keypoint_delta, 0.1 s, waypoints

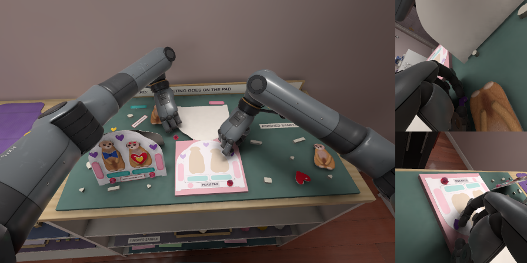R 116 521 357, 6 100 4, -80 7 -60, 9, tips 17 28 108, 25 64 109, 6 43 73, -13 40 65. L -94 541 468, 24 97 1, -26 5 96, 6, tips 17 -29 107, 25 -59 109, 6 -44 72, -13 -40 64. Base. Camera 554, 0 78 63, 100 0 0

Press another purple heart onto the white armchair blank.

R501509501496500497503499502t500499500i500500500m500500500r500500500 L501500500499500494496501506t501495498i500504498m500500497r500500497 B500500500
